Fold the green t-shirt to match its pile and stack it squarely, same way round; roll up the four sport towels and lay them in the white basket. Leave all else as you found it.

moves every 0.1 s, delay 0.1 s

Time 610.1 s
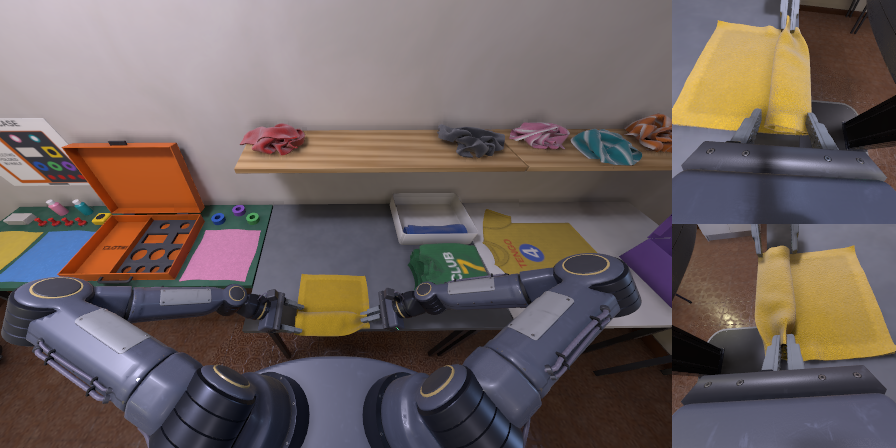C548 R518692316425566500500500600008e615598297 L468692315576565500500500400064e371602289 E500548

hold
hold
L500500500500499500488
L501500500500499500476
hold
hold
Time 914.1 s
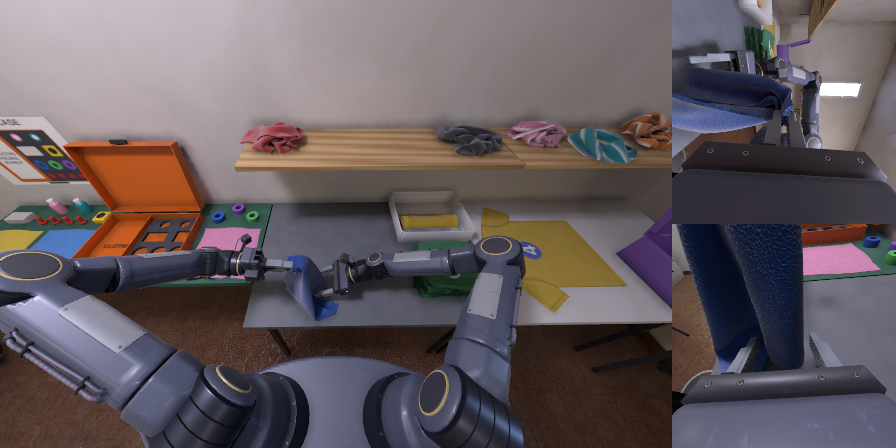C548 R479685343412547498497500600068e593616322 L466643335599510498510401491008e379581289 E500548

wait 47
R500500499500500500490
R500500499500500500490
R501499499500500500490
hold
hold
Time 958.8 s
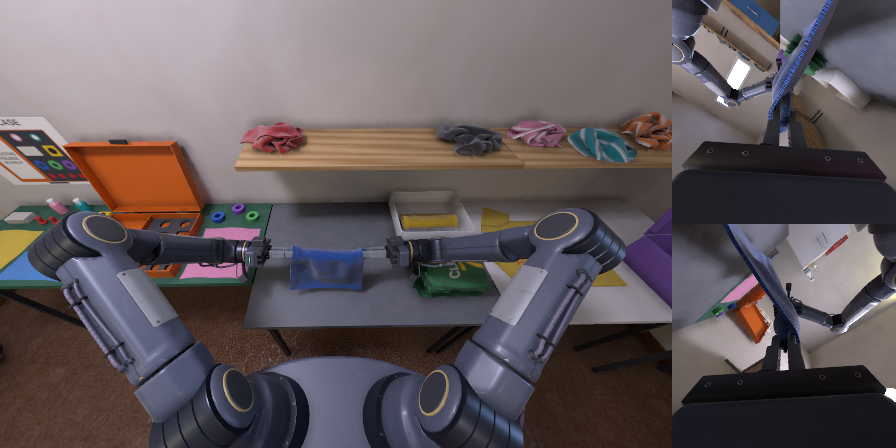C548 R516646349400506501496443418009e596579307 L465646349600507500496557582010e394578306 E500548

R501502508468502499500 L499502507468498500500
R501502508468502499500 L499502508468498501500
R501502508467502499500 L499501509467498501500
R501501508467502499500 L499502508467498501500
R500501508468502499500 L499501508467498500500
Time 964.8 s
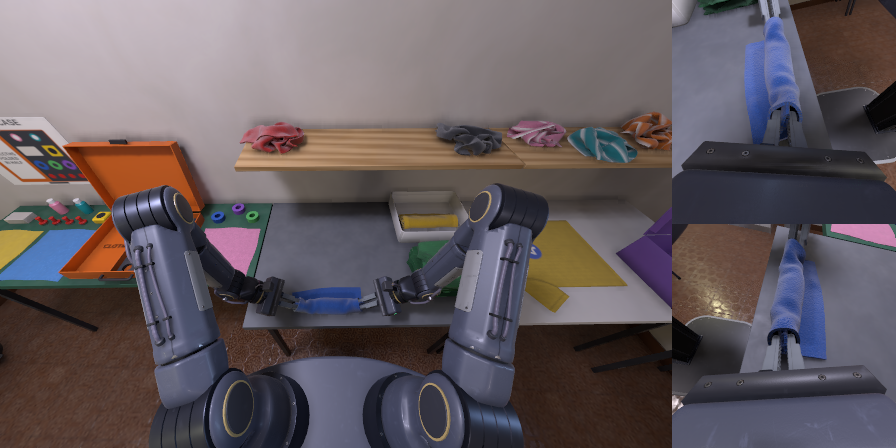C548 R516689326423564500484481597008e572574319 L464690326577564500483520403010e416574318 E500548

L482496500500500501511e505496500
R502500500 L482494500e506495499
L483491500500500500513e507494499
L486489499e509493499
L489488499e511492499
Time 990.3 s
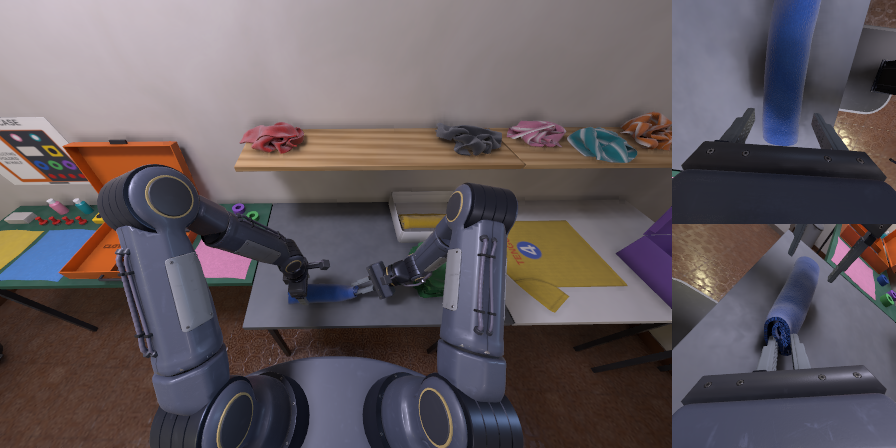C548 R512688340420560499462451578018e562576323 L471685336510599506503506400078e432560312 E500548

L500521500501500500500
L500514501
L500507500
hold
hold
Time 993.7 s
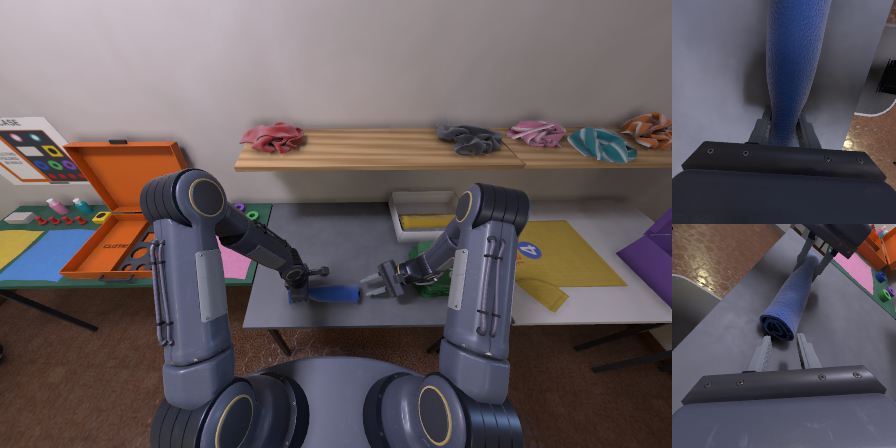C548 R522686340420560499462451578036e566575321 L470693337510599507503507400035e436564317 E500548

R511490499
R509488499
R505492499
hold
hold
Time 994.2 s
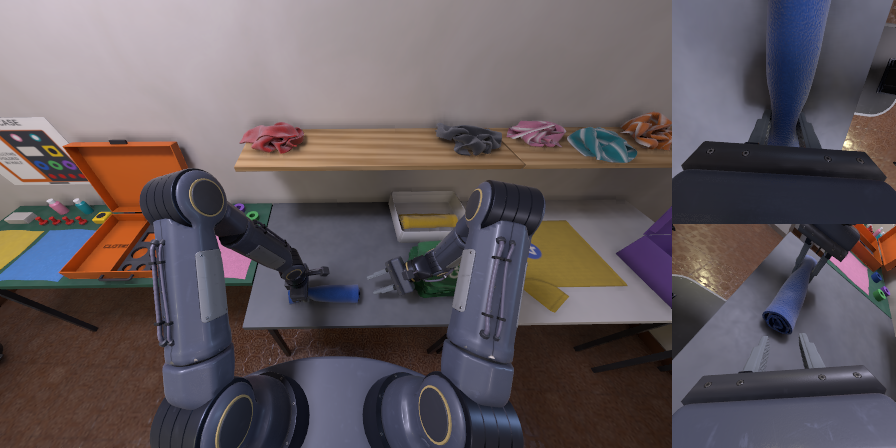C548 R527682340420560499462451578042e568571319 L470693337510599507503507400035e436564317 E500548

hold
hold
hold
R499499500
R499498500
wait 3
R499499499507494500500
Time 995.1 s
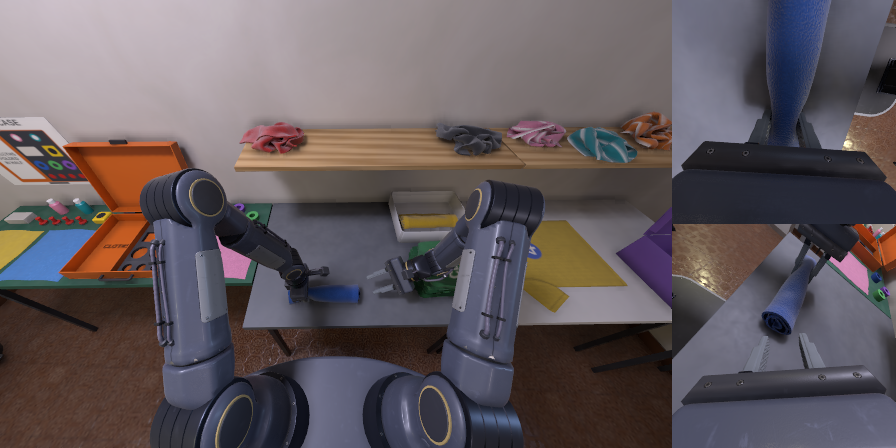C548 R526682340420560499462451578042e568571319 L470693337510599507503507400035e436564317 E500548

R499499499516487500503e500500500
R499498499525480500500
R498497498532474500504
R498497498535471499500
R498497498535472499500
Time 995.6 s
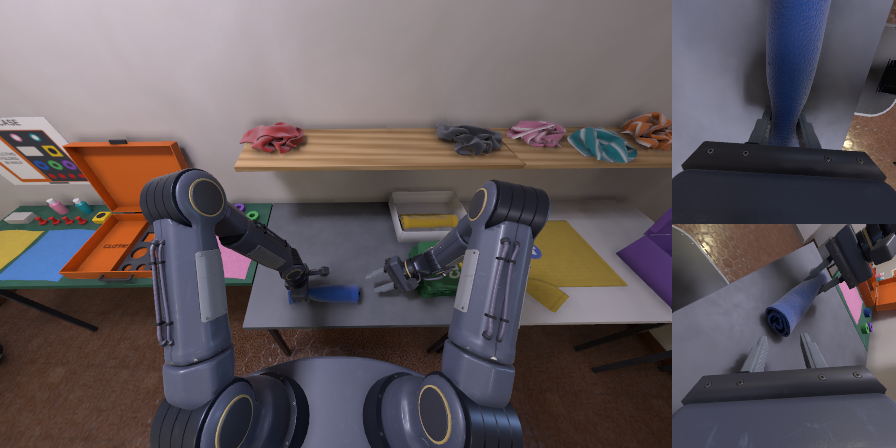C548 R526681340421561498444429543046e569571317 L470693337510599507503507400035e436564317 E500548

R498497499536471500500
R499497499536471500504
R499498499536471500500
R498497498535471500503
R498497499534471500500
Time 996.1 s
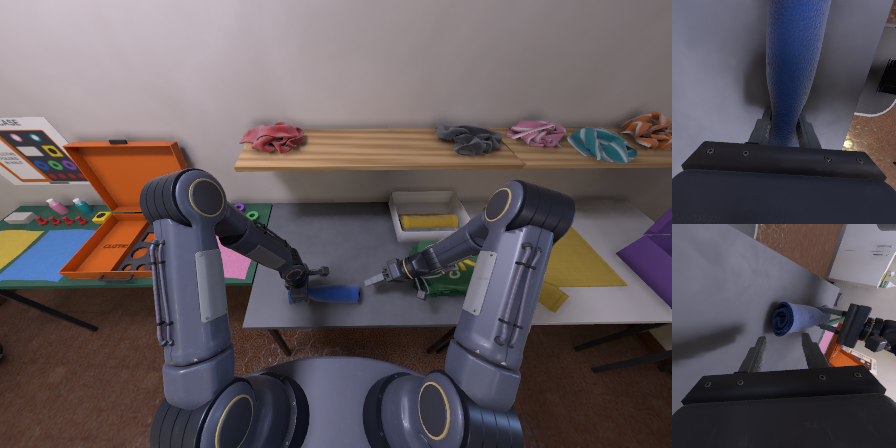C548 R525680340423564497442429460050e575569314 L470693337510599507503507400035e436564317 E500548

R498497499534471501503
R499497499534470501500
R499496499534470500503
R498496500534471500500
R498496499535470501500
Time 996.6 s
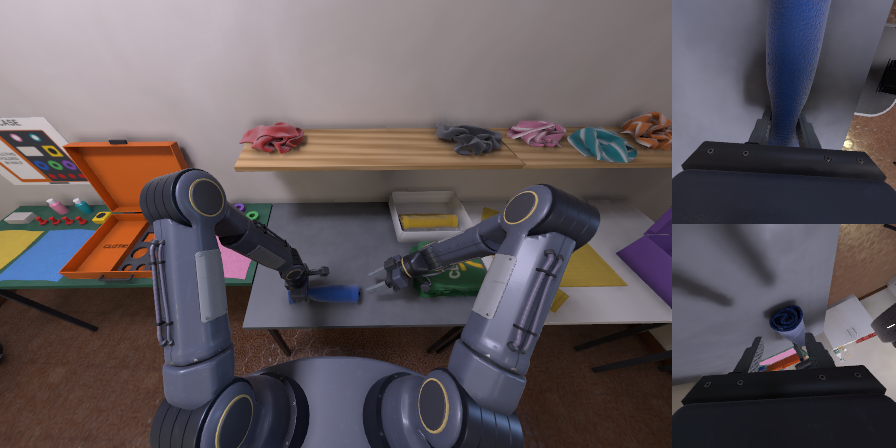C548 R524678340425566497488482402059e582569310 L470693337510599507503507400035e436564317 E500548

R498497499534470501500
R498497499534469500504
R498496499533469499500
R497496499532468499500
R496497499531468499500
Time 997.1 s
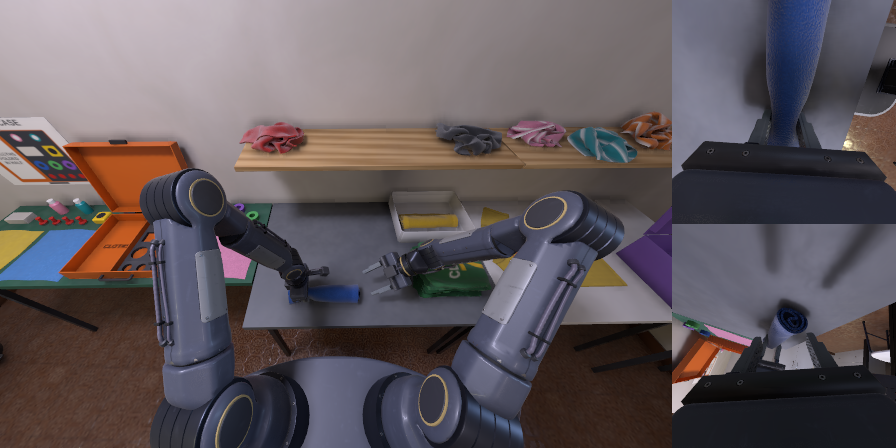C548 R523677340427569497543542420063e588570307 L470693337510599507503507400035e436564317 E500548

R496497499532468498504
R496497499532468498500
R495496499532468498500
R494496499532467498500
R493496499530466497507
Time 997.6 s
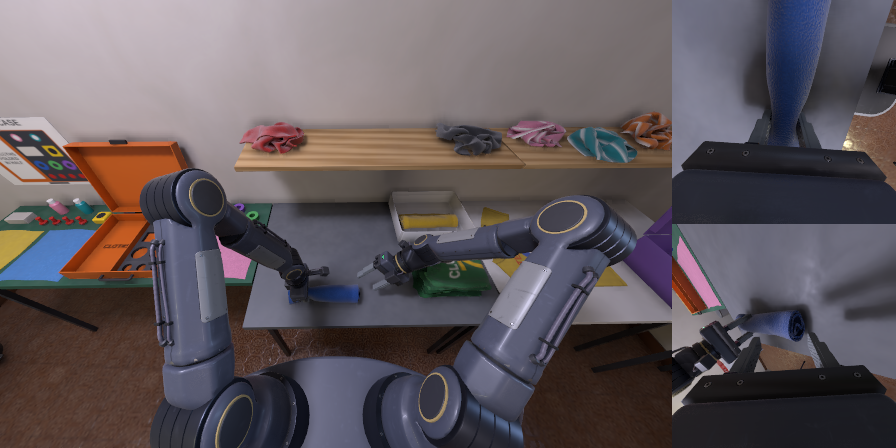C548 R521675340432574497574567494067e591570304 L470693337510599507503507400035e436564317 E500548

R492497498527465495500
R491497498525464492504
R489497498524464491500
R487496498525463490504
R485497499525463490500
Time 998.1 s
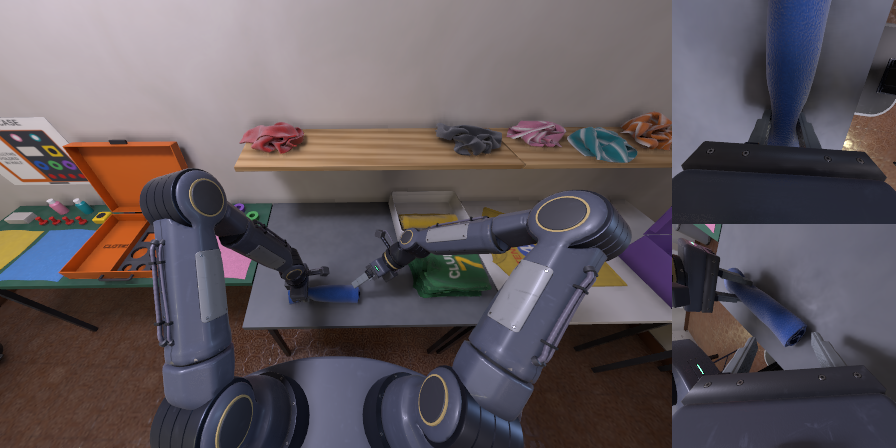C548 R516674339446584493558543570082e584566306 L470693337510599507503507400035e436564317 E500548

R483498499523464489500
R480502497520467484500e460487508
R477505495517472479500e444484508
R477506494513479479500e435484505
R479506493510484481500e436488500
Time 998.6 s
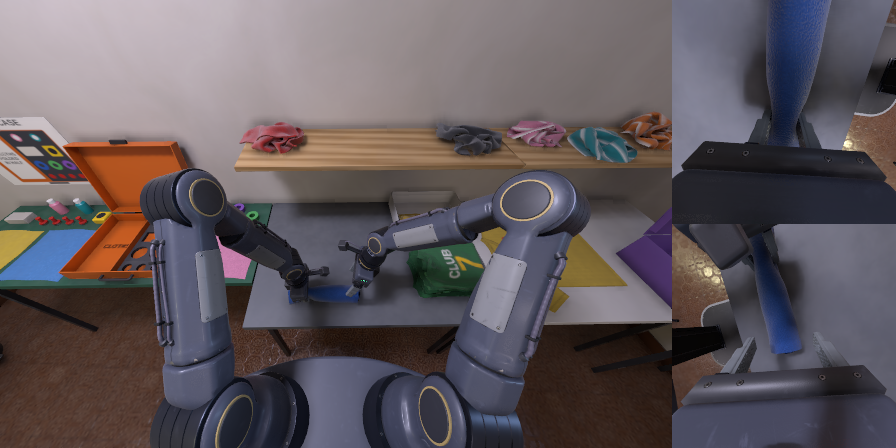C548 R507675338471596500513504599082e567559309 L470693337510599507503507400035e436564317 E500548

R488504495506491488500
hold
R500499499
hold
R500500499500500500500
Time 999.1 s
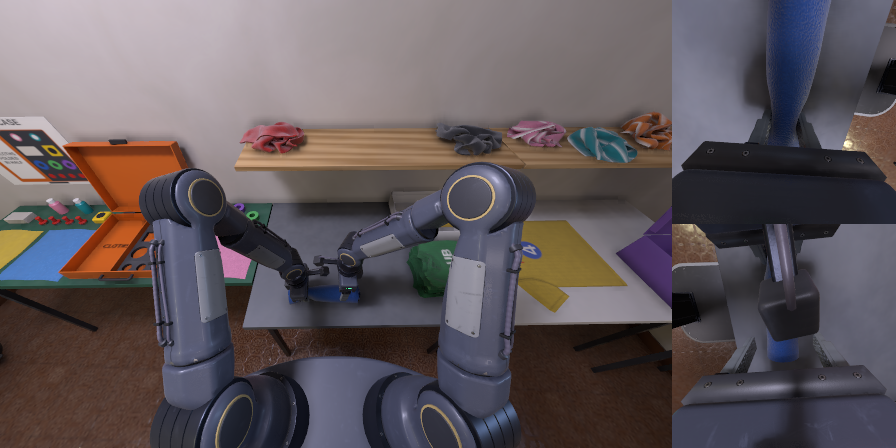C548 R501676337489599507497493600082e549556309 L470693337510599507503507400035e436564317 E500548

R500504499
R500509498500500500497
R499516498
R499522498
R500525500500500500495
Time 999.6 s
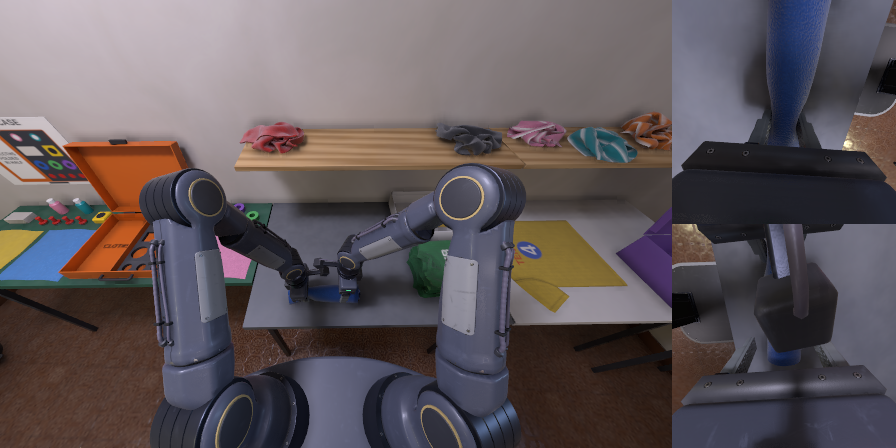C548 R501681336489599506497493600082e546558311 L470693337510599507503507400035e436564317 E500548

R500525500
R500520501
R500515501
R501507500
R500502499
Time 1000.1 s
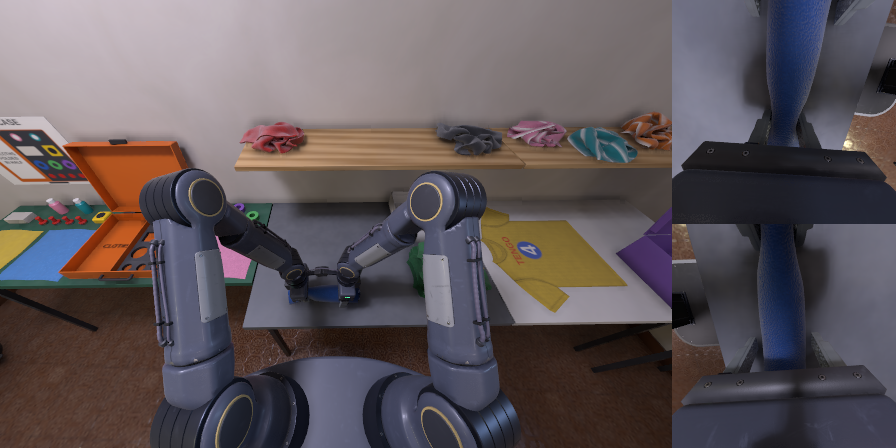C548 R501693337489599506497494600077e540565317 L470693337510599507503507400035e436564316 E500548

hold
hold
R501500499501500500487
R501500500501500500475
hold
hold
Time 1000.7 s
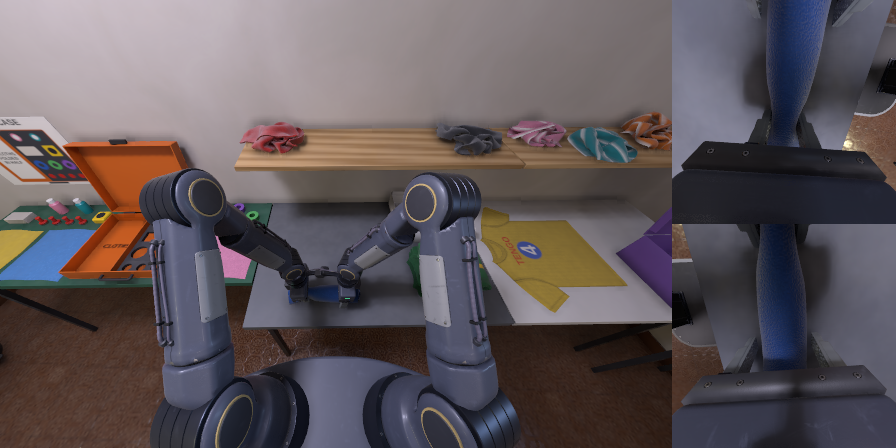C548 R501694337489599507497493600071e539565317 L470693337510599507503507400035e436564317 E500548

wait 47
R500499499500500500490
hold
hold
hold
hold
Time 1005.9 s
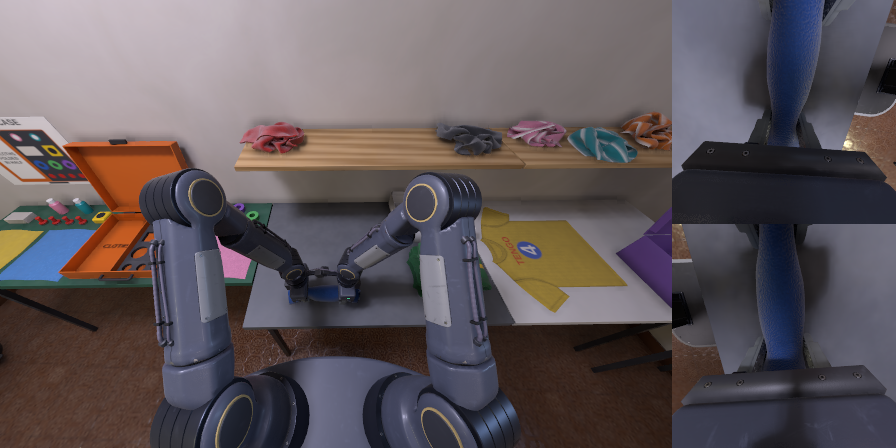C548 R501693337489599507497493600044e539565317 L470693337510599507503507400035e436564317 E500548

R500500499500500500497
hold
hold
R501500499500500500495
hold
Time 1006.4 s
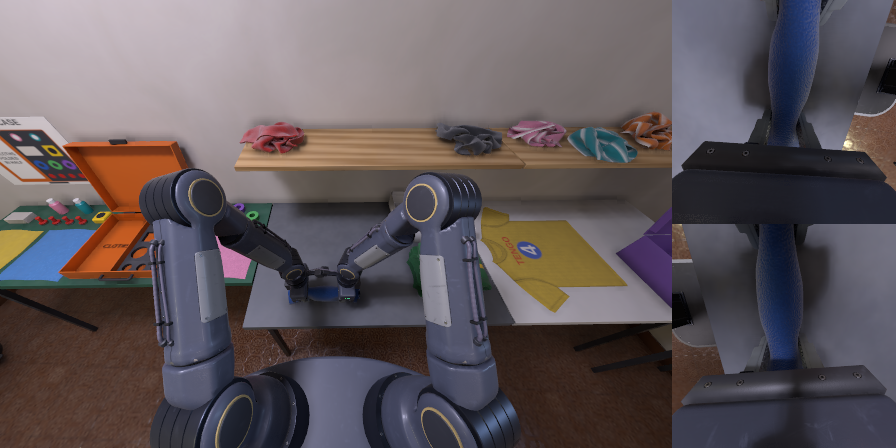C548 R501693337489599507497493600035e539565317 L470693337510599507503507400035e436564317 E500548

R500499499500500500497
R500499499
hold
hold
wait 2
R500490500 L500490500
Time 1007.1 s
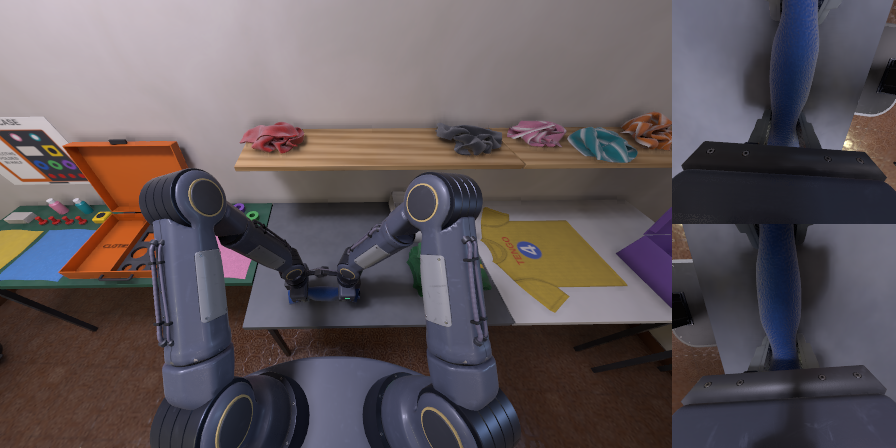C548 R501693337489599507497493600033e539565317 L470693337510599507503507400035e436564317 E500548

R500479502 L500479502
R500468505501500500500 L500468505501500500500
R502461509 L501461508
R505458514502500500500 L505458513502499500500
R508460518503500500500 L508460517503499500500
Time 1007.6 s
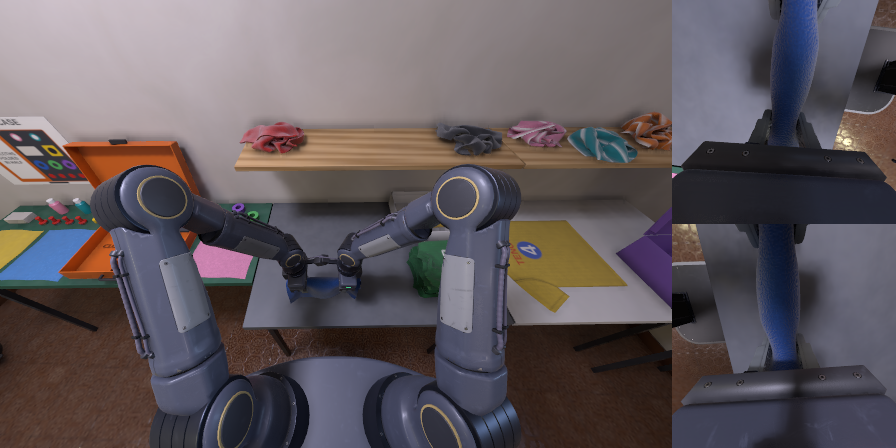C548 R502676341489599508497491600033e550557310 L471676341510599509504509400034e427556307 E500548

R511461522503499500500 L512460519503500500500
R513462522503499500500 L513461519503500500500
R514462521504499500500 L515462519504499500500
R515462520506499500500 L516463517506499501500
R517462519509499500500 L518462516509498501500
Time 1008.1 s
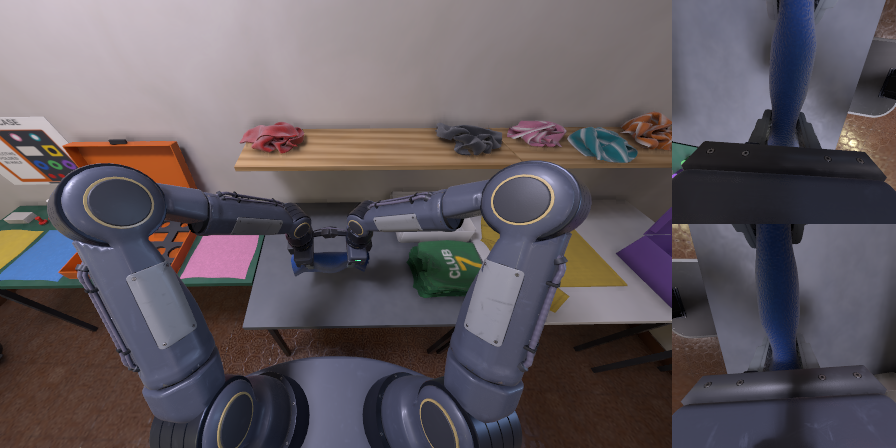C548 R508657352489598514495485599033e559552302 L477657351510598515505515401034e426551300 E500548

R519462518512498501500 L520462516512498501500
R522463517514498501500 L522462515514498501500
R524463517514498501500 L524463515514498501500
R526463516514498501500 L526463514514498501500
R526465514513498501500 L527466513513498501500
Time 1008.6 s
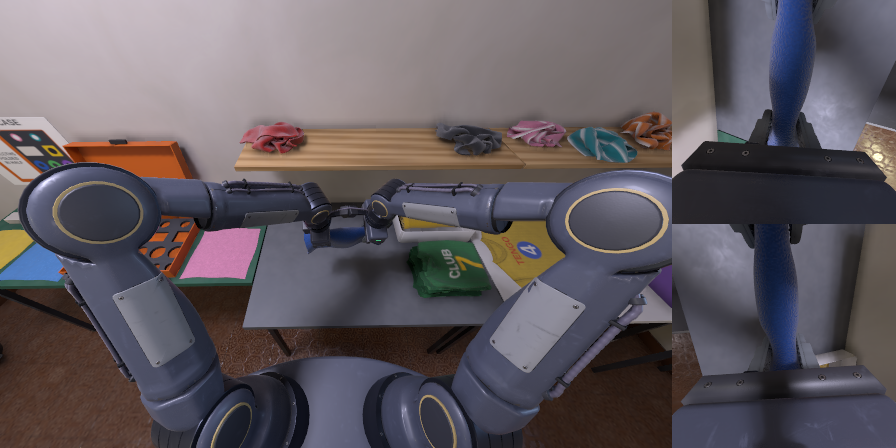C548 R521635363486591538492460591033e569544284 L491635360507591540508539408034e434544292 E500548

R523472510510499501500 L523472510511498501500
R517480507508499500500 L517480506508499501500
R508489504 L508489502
hold
hold
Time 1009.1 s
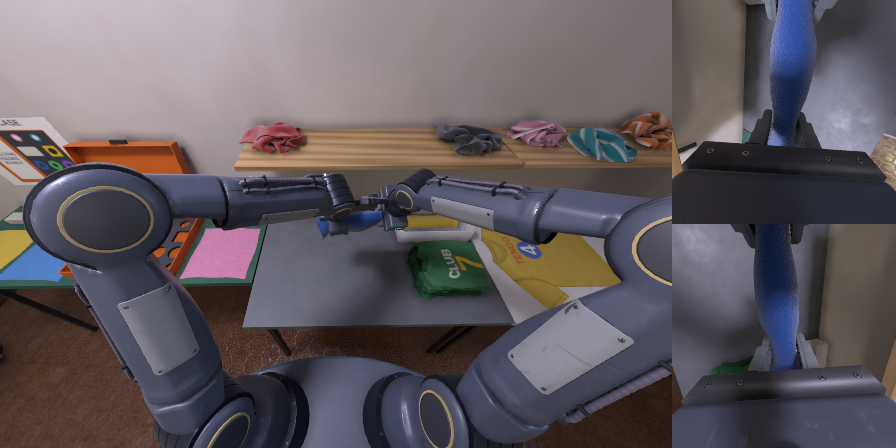C548 R529626367485586549491450586033e573542276 L498626363505586550509550414034e439543290 E500548

hold
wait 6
R500499499500500500497 L500499499500500500496
hold
hold
R499499499
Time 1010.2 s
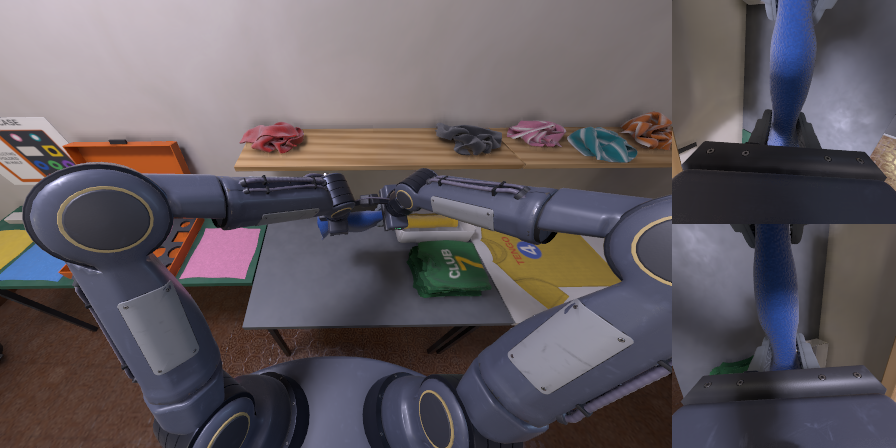C548 R529626367485586548491450586031e573542276 L498626363505586550509550414031e439543290 E500548

hold
hold
hold
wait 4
B501498500
B503491498
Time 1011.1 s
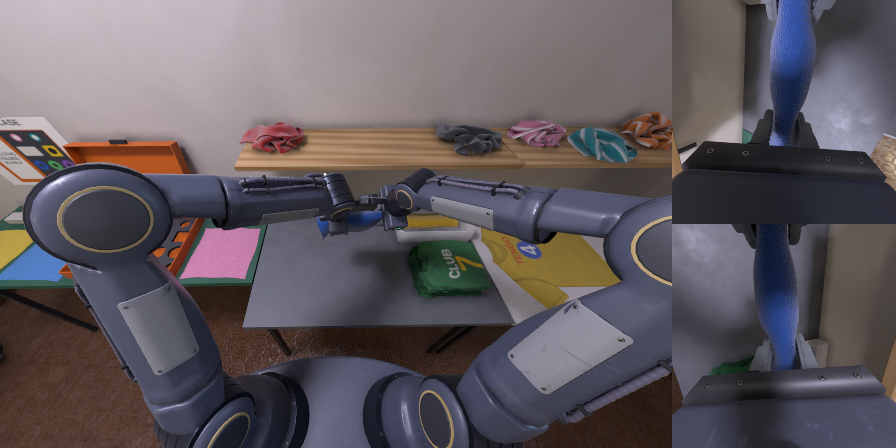C548 R529626367485586548491450586031e573542277 L498626363505586550509550414031e439543290 E500548

B506481496
B509470495
L503500500 B512460493
B515452491
B517445490
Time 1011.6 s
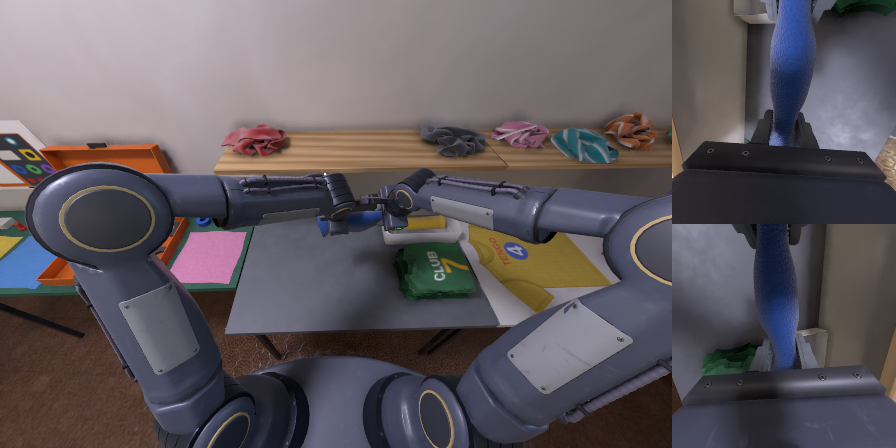C548 R529626367485586548491450586031e573542277 L499626364505586550509550414031e440543291 E500548

B518441489
B519439488
B520437488
B519439489
B518440489
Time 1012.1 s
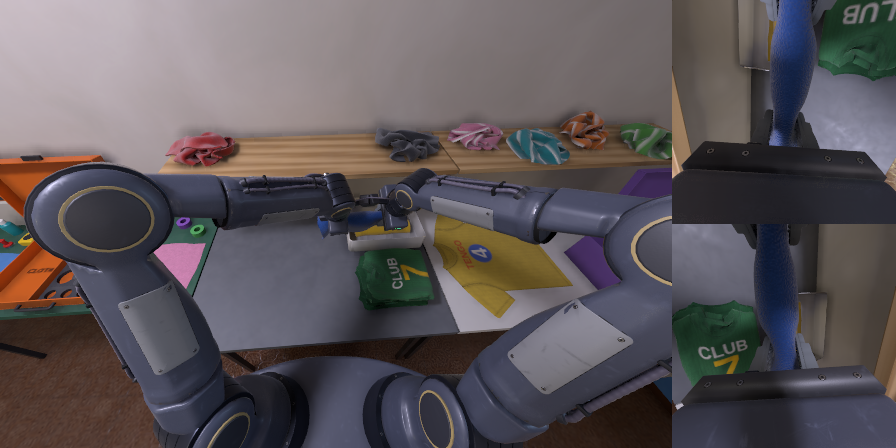C548 R529626367485586548491450586031e573542276 L498626364505586550509550414031e439543290 E500548

B517445489
B515452491
B513460492
B510468494
B506478496
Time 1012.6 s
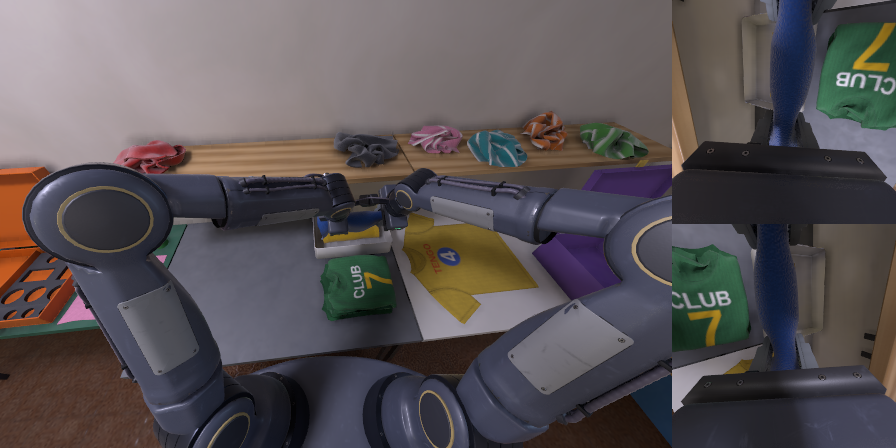C548 R528626367485586548491450586031e570542276 L498626363505586550509550414031e436543289 E500548

B503489498
hold
hold
hold
hold
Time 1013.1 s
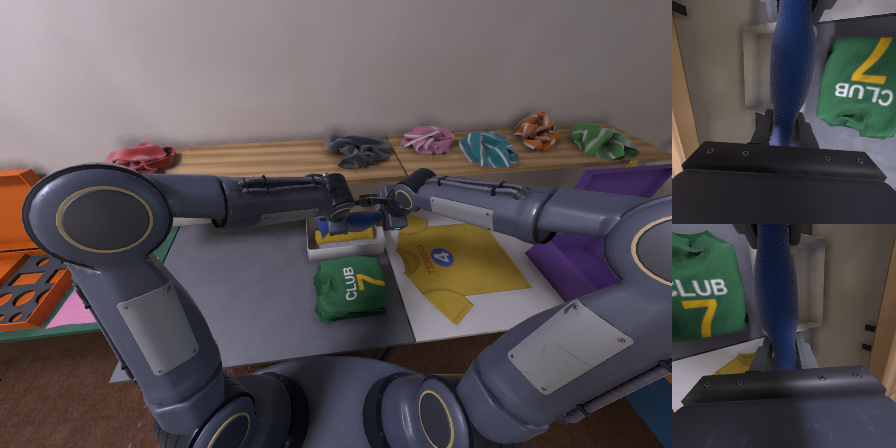C548 R529626367485586548491450586031e573542277 L498626364505586550509550414031e439543290 E500548

hold
hold
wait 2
R500500499 L500500499
R500504499e500505501 L500504499e500505501
R500510499e500512501 L499510499e500512500
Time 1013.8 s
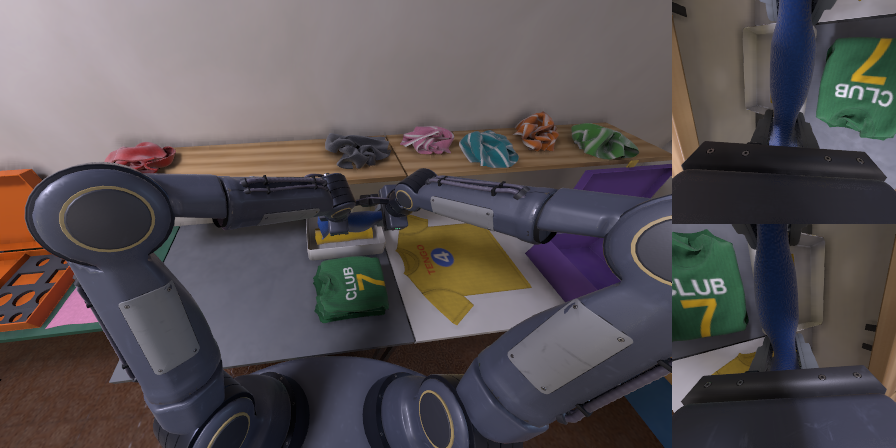C548 R529626367485586548491450586031e573542277 L498626364505586550509550414031e439543291 E500548

R499517499e500519501 L499517499e500519500
R499523499e500522502 L500523499e501522501
R500526499e499522503 L500526499e502523502
R500525499e499522502 L499525499e501522502
R499521499e500521501 L499521499e500521501
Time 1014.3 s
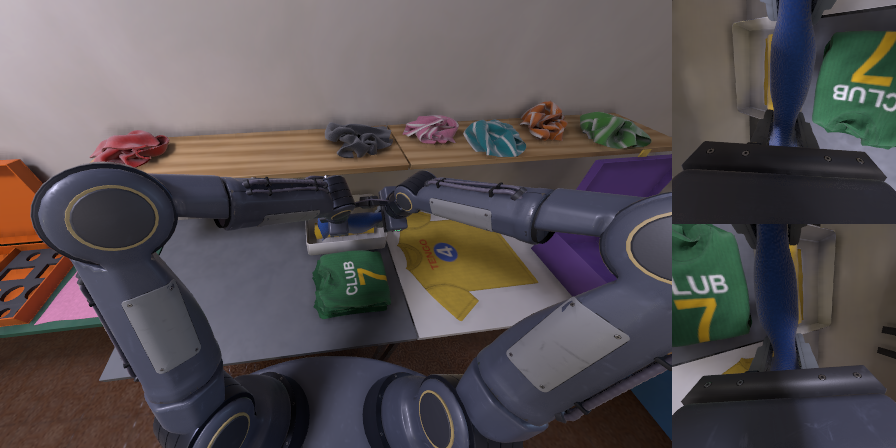C548 R529628367485586548491450586031e573541277 L498628364505586550509550414031e439542291 E500548

R499518498e500520500 L500518499e500520500
R500518499e500520500 L500518499e500520500
R500519499e500521500 L499519499e500521500
R500520499e500521501 L499520499e500521500
R500519499e500521500 L500520499e500521501
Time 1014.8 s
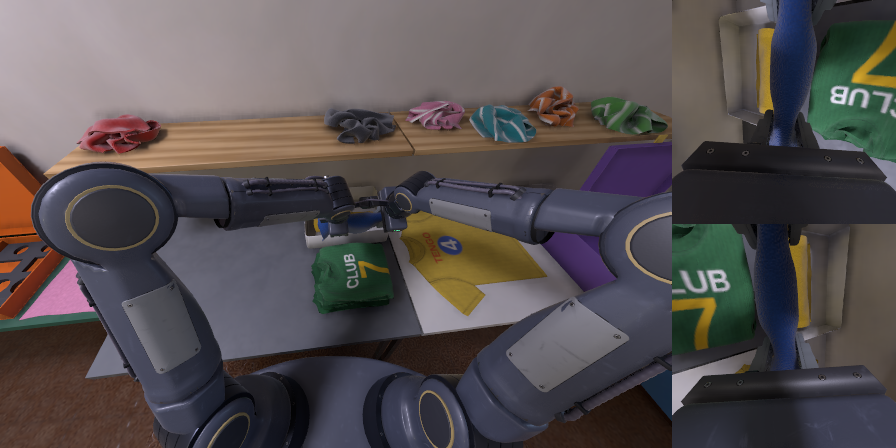C548 R529628367485586548491450586031e573542277 L498628364505586550509550414031e439543291 E500548

R500517499e500521500 L500518499e499521500
R499512499e501519498 L499512499e498519498
R499505499e501511499 L499504499e498510498
Re500503500
hold
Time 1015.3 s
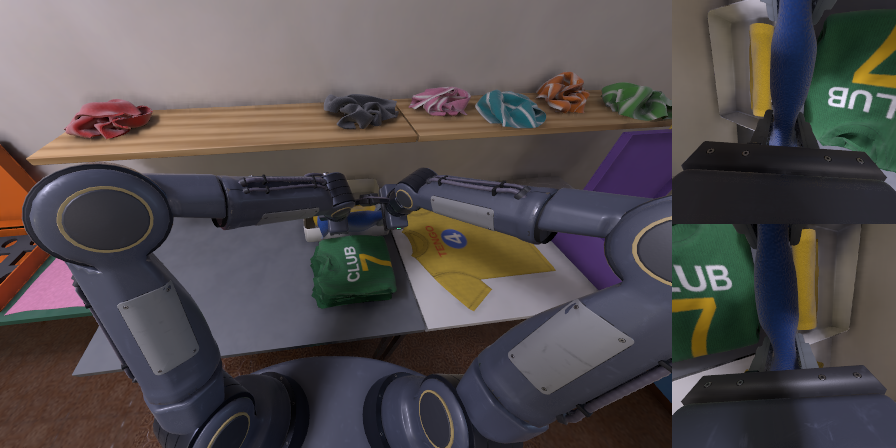C548 R529626367485586548491450586031e573542276 L498626364505586550509550414031e439543290 E500548

hold
hold
hold
R494504506503499501500 L494505505503500500500
R488510514506499501500 L488510513506500500500
R486513525507499501500 L486514524507499501500
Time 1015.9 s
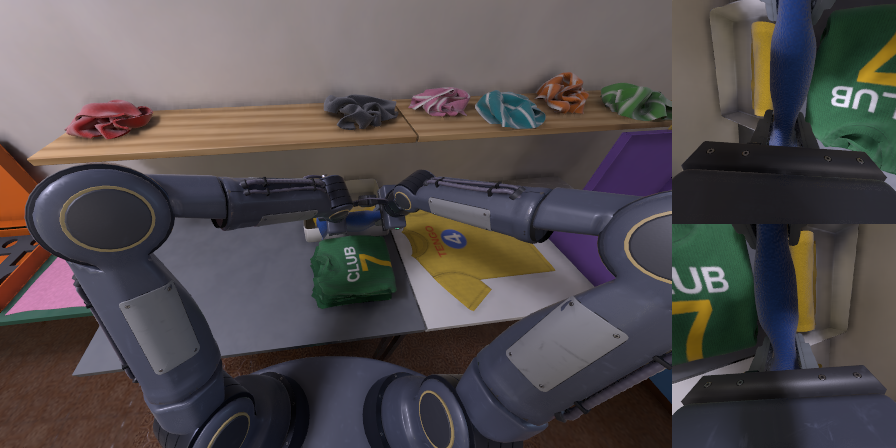C548 R527628370484584552491446584031e572543280 L496628367505584554509553416031e439543291 E500548

R488514534508499501500 L488515533508499501500
R492513540508500501500 L492513539508500500500
R493511543508500501500 L493510542508500500500
R494509543506500501500 L494509543506500501500
R494510543504500500500 L494510544504500501500
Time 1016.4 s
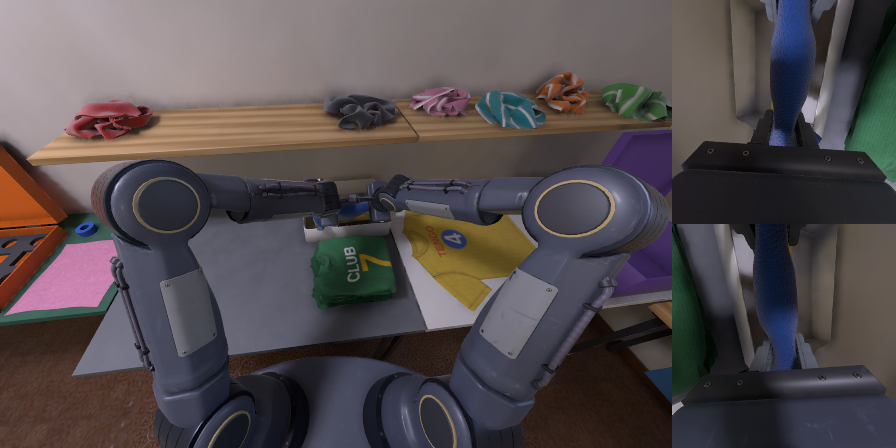C548 R522635391482576562491436576031e565549297 L491635388503577564509564423031e444549301 E500548

R494511543 L493511543
R495510540500500500500 L494511539500500500500
R496508533 L495509532
R497506523 L497506523
R498502510500500500500 L498501511
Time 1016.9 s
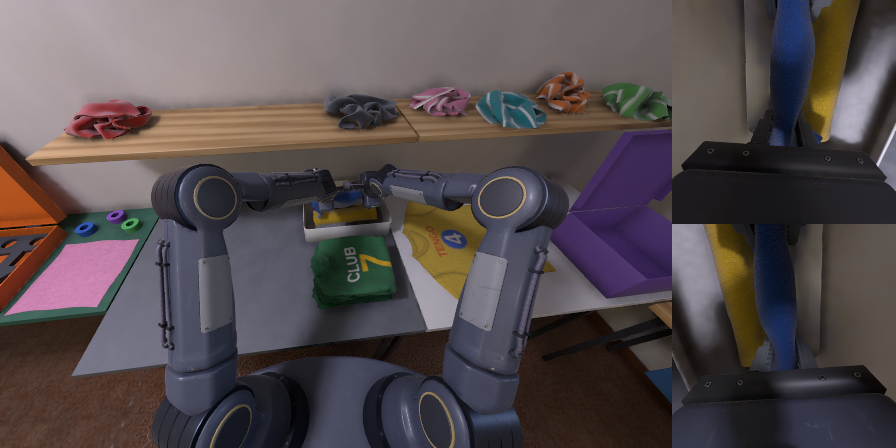C548 R519641411482576562491436576030e562561311 L489641407503576565509564424031e446559313 E500548

hold
R500499499 L500499499
hold
hold
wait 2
R499499505 L499500504499500499500
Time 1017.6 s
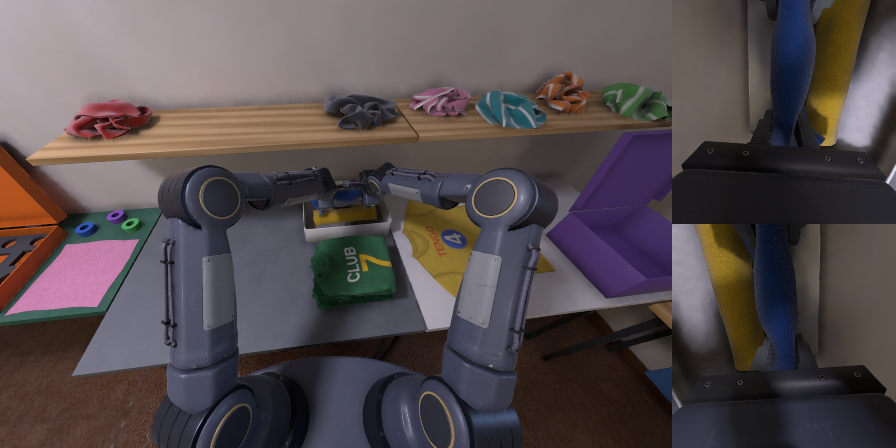C548 R519641412482576562491436576030e562562312 L489641408503576565509565424031e446560314 E500548

R498500511 L498501510
R497502518 L497503518
R497504522499500500500 L497503522499500500500
R497505524 L496505524
R496505523499501500500 L497505523
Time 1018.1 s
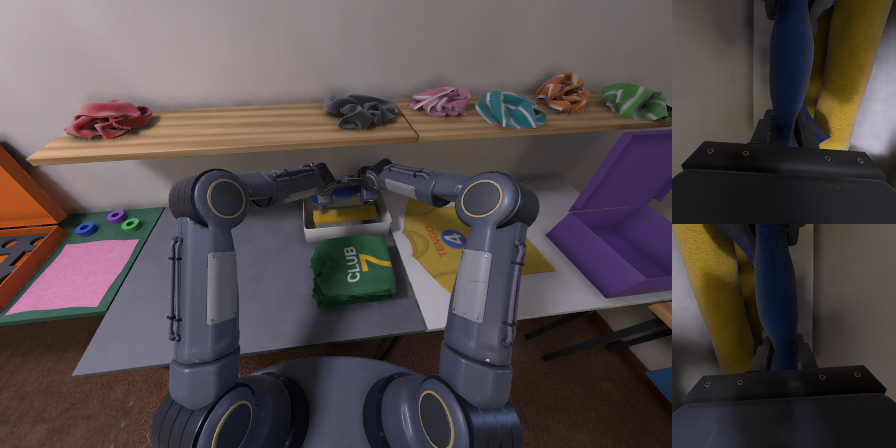C548 R518642419482577562491436577030e561568318 L488643415503577563509563423031e445565318 E500548

R496506523 L497506523499500500500
R497508522499500500500 L497508521
R498508517 L497508517
R498505511 L499506512500500500500
R499501505
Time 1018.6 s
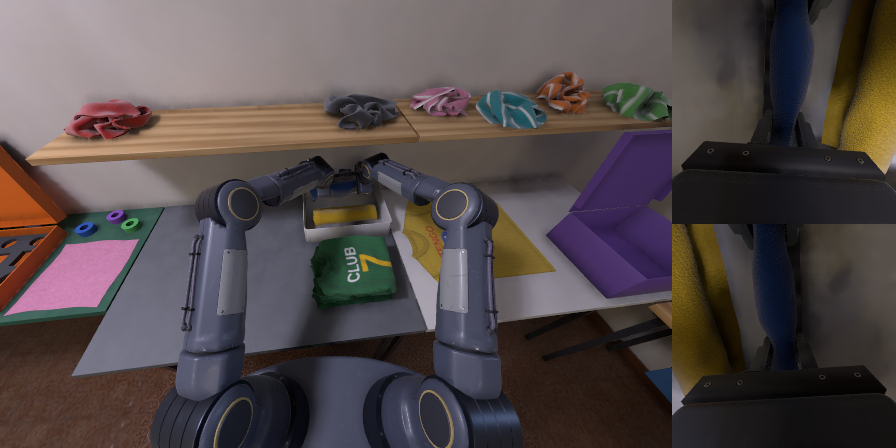C548 R517647432483578560491438578030e557581326 L486647428503578562509562422031e447578326 E500548

R500500501500500500500 L499500501
R500499499
hold
hold
hold
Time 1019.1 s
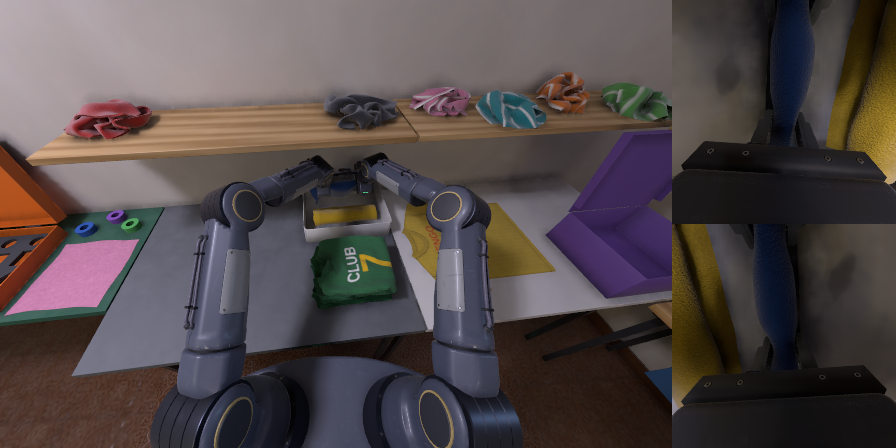C548 R517647433482578560491438578030e556582327 L486648429503578562509561422031e447579327 E500548

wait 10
R500503500 L499502500
R500507500 L499506501
R500511500498500499500 L499511500499500499500
R500514498497500499500 L500513498497500499500
R500515494494500499500 L500515494494500499500
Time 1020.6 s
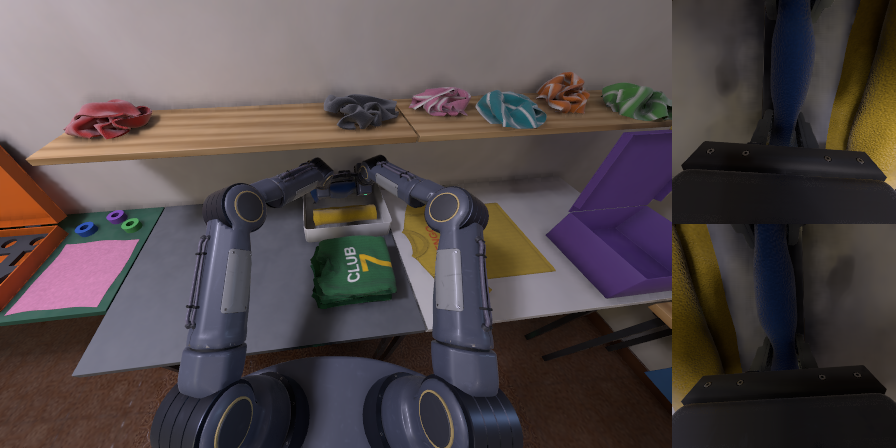C548 R517651433483579558491440579030e555585328 L486651429504579561510560421031e447581328 E500548

R501515490491500499500 L501515491491501499500
R501514488489500499500 L501514488489501499500
R501513488488500499500 L501513487488500499500
R502510490489500499500 L502510490489500499500
R501507492492500499500 L501506493492500499500
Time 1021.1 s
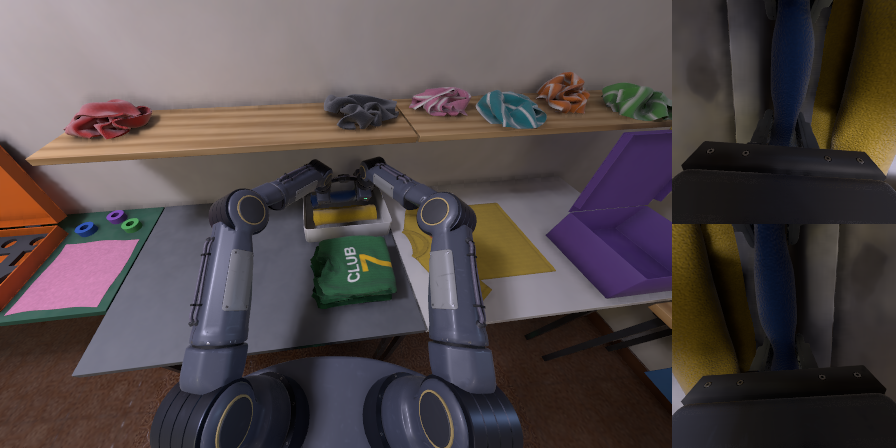C548 R517659429484588545490454588030e554590331 L486659425505588547510546412031e447586331 E500548

R500503495495500499500 L500503495496500499500
hold
hold
hold
R500499499500500500503 L500500500499500500503
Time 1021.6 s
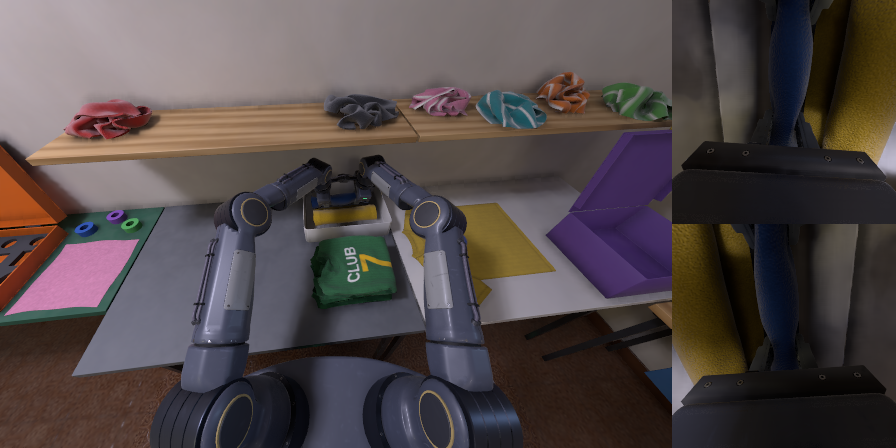C548 R517661427485592537489461592030e552593332 L487661423507591540510539409031e447589332 E500548

R500499500499500500506 L500500500498500500505
L500499500
R500499500499500499509 L499499500499499500503
R501498500499501499500 L499498501499499500500
R500499500499501500516 L500498501498500500516
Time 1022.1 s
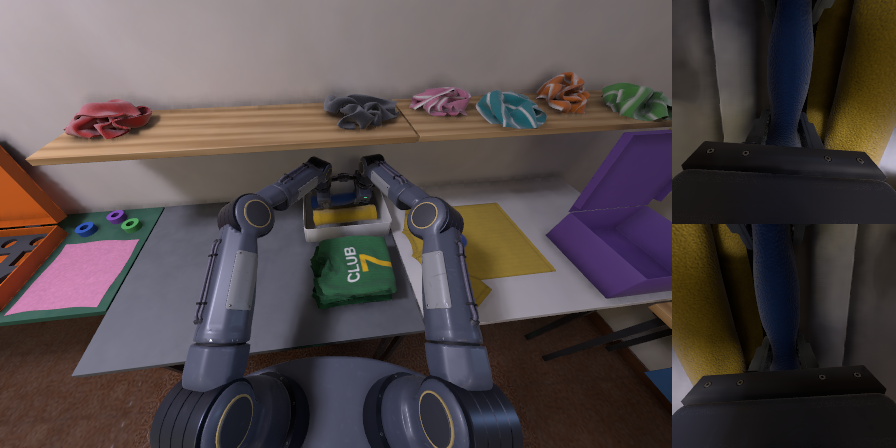C548 R517661427485592536489463592039e550594332 L487661424506592538511537408039e448591332 E500548

R500498500499500500500 L500498500
R500497500500500500511 L500497499500500500511
R500496498500500500500 L500496498
R501496497 L500495498
R500497497
